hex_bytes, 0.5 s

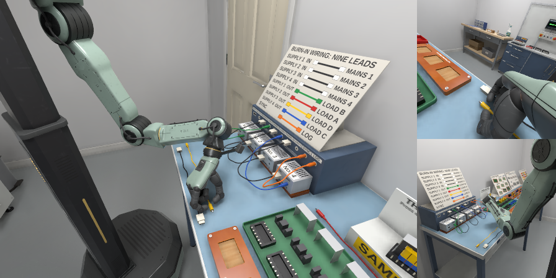R -13 542 446, 21 93 -29, -80 0 -60, 11, tips 22 36 128, 23 78 130, 7 53 89, -13 48 79. Base. Camera 547, -2 53 85, 100 4 0

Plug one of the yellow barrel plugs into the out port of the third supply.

7E0807861800800800E6E7F87CF81B7FB8258188047FF82A80080081D800800800
